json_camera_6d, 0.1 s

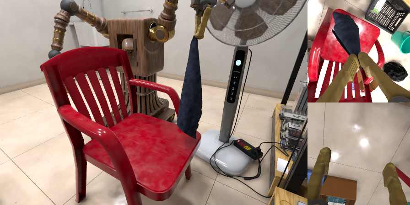R -577 -83 1066, 0 91 42, 83 23 -50, 100. L 158 -238 585, -15 97 20, 15 22 -96, 1. Camera 826, 0 -91 -42
{"right": {"position": [-0.577, -0.083, 1.066], "rotation": [0.556, -0.353, 0.752, 0.831, 0.235, -0.504], "gripper": 0.100}, "left": {"position": [0.158, -0.238, 0.585], "rotation": [0.977, 0.116, 0.177, 0.148, 0.219, -0.964], "gripper": 0.001}}

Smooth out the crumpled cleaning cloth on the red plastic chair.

{"right": {"position": [-0.577, -0.084, 1.065], "rotation": [0.556, -0.352, 0.753, 0.831, 0.235, -0.504], "gripper": 0.100}, "left": {"position": [0.158, -0.238, 0.585], "rotation": [0.977, 0.116, 0.177, 0.149, 0.219, -0.964], "gripper": 0.000}}
